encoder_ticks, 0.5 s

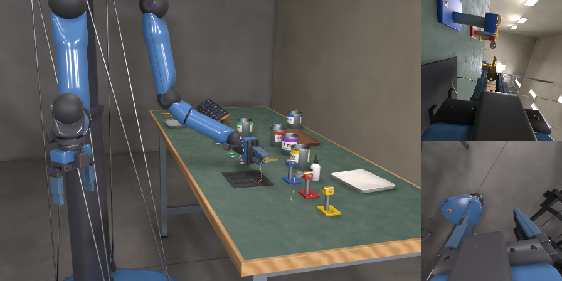R joints 46 0 114 0 -115 -46, 318 -463 982, 0 0 -100, 0 -100 0, 94. L joints 17 3 64 103 -56 -28, 577 178 939, 80 -60 -5, 2 -5 100, 22. Torso joints 804. Base. Camera 1154 -1219 1427, -48 84 -27, 87 50 1
2572,2052,3350,2049,743,1524,94,2239,2079,2780,3222,1416,1734,22,804,0,0,2048

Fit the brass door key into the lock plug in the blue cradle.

2573,2052,3350,2049,743,1523,94,2253,2111,2740,3225,1409,1737,0,804,0,0,2048
